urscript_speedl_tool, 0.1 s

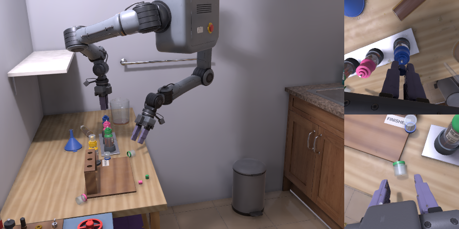R -190 643 1580, -42 83 -37, -66 0 75, 46. L -382 541 1808, 0 100 0, 31 0 95, 14. Base. Camera 717, -1 31 95, 100 3 0

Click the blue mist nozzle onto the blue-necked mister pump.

speedl(in_tool([0.000, 0.000, 0.000, 0.00, 0.00, 0.00]), a=5) # right
rq_move(130) # right
speedl(in_tool([0.000, 0.000, 0.000, 0.00, 0.00, 0.00]), a=5) # left
rq_move(255) # left
set_base([0.000, 0.000, 0.00])
